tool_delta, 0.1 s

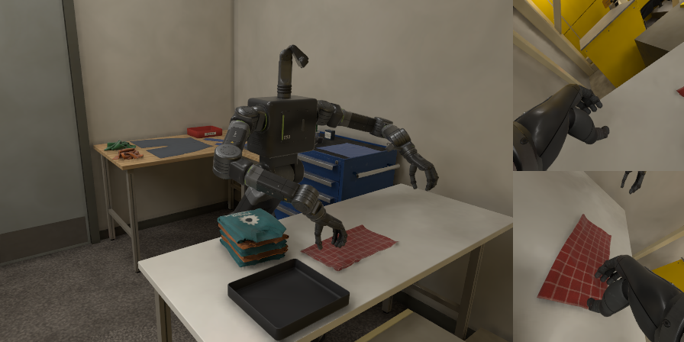R 256 620 1198, 4 100 2, 89 -5 45, 44, tips 15 17 124, 21 76 126, 4 76 125, -13 77 122, -28 79 109. L 684 504 1487, 10 99 -13, -59 17 79, 39, tips 14 -20 125, 21 -74 125, 4 -74 125, -12 -74 121, -28 -77 109. Base. Camera 1482, 0 29 96, 100 -2 0

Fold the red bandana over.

R504493512501501489501t500500500i500499500m500500500r500500500l500500500 L497505495500500500501t500500500i500501500m500501500l500500500 B500500500
